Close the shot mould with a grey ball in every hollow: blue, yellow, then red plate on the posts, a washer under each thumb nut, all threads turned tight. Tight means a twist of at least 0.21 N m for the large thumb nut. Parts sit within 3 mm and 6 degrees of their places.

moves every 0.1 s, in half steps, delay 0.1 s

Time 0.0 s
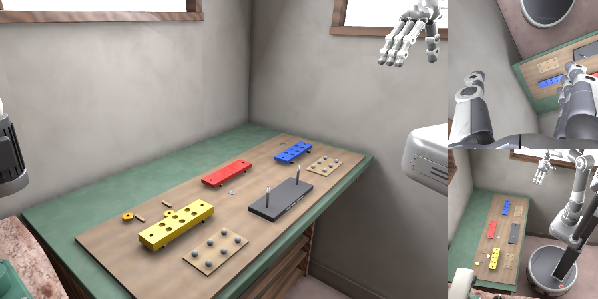C523 R644525491500600500408500461152t500408676i530590678m500590678r470590678e641424397

hold
B501500505
B504500518
B508500535
R496500502 B512501549
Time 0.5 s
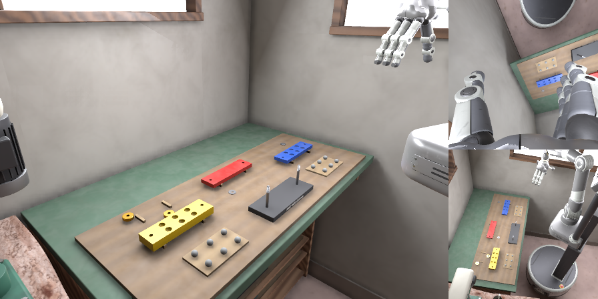C523 R637525492500600500410500457152t500408676i530590678m500590678r470590678e638424399

B515501559
R497500500 B516501564
B516501565
B514501560
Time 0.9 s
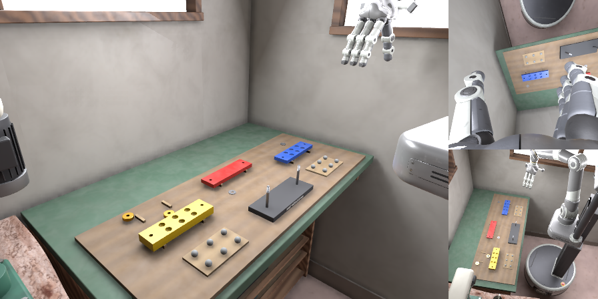C523 R611525496500600500418500442152t500408676i530590678m500590678r470590678e630424404

B512501549
B509500535
R503500500 B504500518
hold
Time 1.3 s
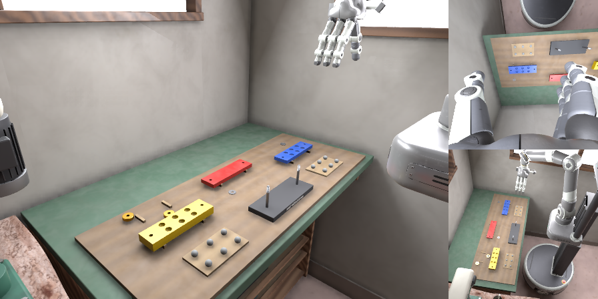C523 R591525496500600500427500432152t500408676i530590678m500590678r470590678e621424407

R506498499
hold
hold
hold
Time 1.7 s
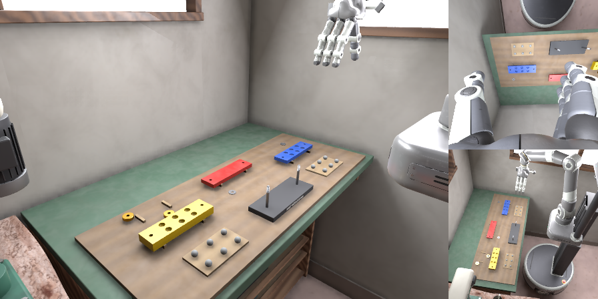C523 R591525496500600500427500432152t500408676i530590678m500590678r470590678e621424407

hold
R493518505500506500500t500505500i500495500m500495500r500495500
R484542513500514500500t500512500i500488500m500488500r500488500
R475570524500528500500i500489500m500489500r500489500
